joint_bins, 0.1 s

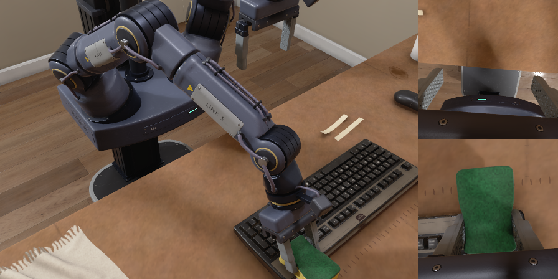R joints -22 63 -18 56 -15 40 21, 727 -81 801, 48 0 -88, 0 -100 0, 52. L joints -33 26 1 72 -17 94 34, 442 56 1049, 0 0 -100, 0 -100 0, 110. Torso joints 387. Camera 919 -450 1451, -58 45 -68, 61 79 0

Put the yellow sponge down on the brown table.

128 128 128 129 128 127 128 117 128 128 128 128 128 128 128 255 128
